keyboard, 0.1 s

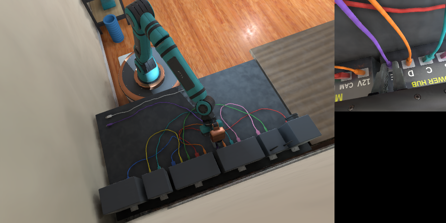R 145 1083 254, 25 64 -73, 95 0 32, 11. Camera 1133, -10 92 38, 99 11 0

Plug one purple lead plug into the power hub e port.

> d1 s2 x11
